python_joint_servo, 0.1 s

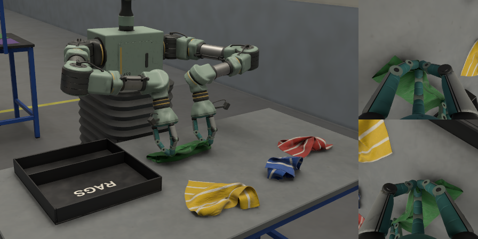R joints 90 30 -98 118 -146 99 61, 502 -98 57, 37 0 -93, -93 -1 -37, 1, tips 0 -11 145, 6 1 147, -7 3 148. L joints 91 27 -100 118 -146 99 64, 496 81 55, 36 0 -93, 93 0 36, 1, tips 0 10 146, 7 -3 147, -9 -4 147. Torso joints 344. Base. Camera 1580 -873 655, -75 56 -34, 59 81 4
right.servo_j([1.579, 0.518, -1.718, 2.059, -2.550, 1.734, 1.057])
right.gripper.move(0.001)
right.move_thumb(0.000, -0.011, 0.145)
right.move_index(0.006, 0.001, 0.147)
right.move_middle(-0.007, 0.003, 0.148)
left.servo_j([1.591, 0.468, -1.739, 2.054, -2.541, 1.735, 1.112])
left.gripper.move(0.001)
left.move_thumb(0.000, 0.010, 0.146)
left.move_index(0.007, -0.003, 0.147)
left.move_middle(-0.009, -0.004, 0.147)
torso.move(0.344)
base.move(0.000, 0.000, 0.000)

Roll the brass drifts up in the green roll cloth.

right.servo_j([1.572, 0.517, -1.721, 2.049, -2.561, 1.724, 1.057])
right.gripper.move(0.033)
right.move_thumb(0.000, 0.012, 0.131)
right.move_index(-0.028, -0.016, 0.117)
right.move_middle(0.026, -0.015, 0.118)
left.servo_j([1.584, 0.466, -1.742, 2.041, -2.550, 1.725, 1.110])
left.gripper.move(0.033)
left.move_thumb(0.000, -0.015, 0.130)
left.move_index(-0.027, 0.015, 0.118)
left.move_middle(0.024, 0.014, 0.119)
